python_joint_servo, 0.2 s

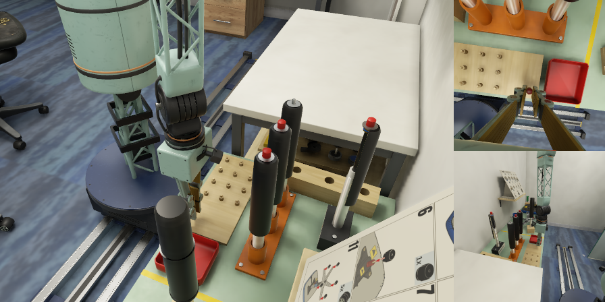R joints 93 70 117 0 -8 -42, -2 -614 68, 0 -1 -100, -78 -62 1, 15. Torso joints 218. Base. Camera -212 -1197 799, 36 67 -65, 88 -47 0
arm.servo_j([1.623, 1.217, 2.049, -0.001, -0.133, -0.726])
arm.gripper.move(0.015)
torso.move(0.218)
base.move(0.000, 0.000, 0.000)

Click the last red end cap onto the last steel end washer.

arm.servo_j([1.588, 1.142, 2.086, 0.026, -0.087, -0.716])
arm.gripper.move(0.000)
base.move(0.000, 0.000, 0.001)
